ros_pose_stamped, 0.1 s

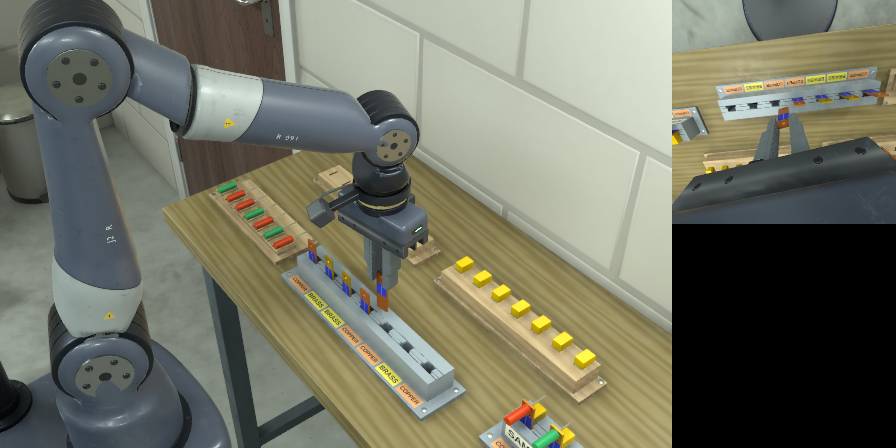R 398 -125 124, 0 1 -100, -10 100 1, 17. Base. Camera -112 -703 827, 47 62 -62, 77 -63 -4
pose: {position: {x: 0.3982, y: -0.1253, z: 0.1243}, orientation: {x: -0.048, y: 0.999, z: 0.004, w: 0.002}}
gripper: {position: 0.0167}
base: {forward: 0.0000, left: 0.0000, turn_left: 0.000}

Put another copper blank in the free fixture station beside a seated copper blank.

pose: {position: {x: 0.3894, y: -0.1394, z: 0.1171}, orientation: {x: 0.026, y: 1.000, z: 0.001, w: 0.005}}
gripper: {position: 0.0000}
base: {forward: 0.0000, left: 0.0001, turn_left: 0.000}
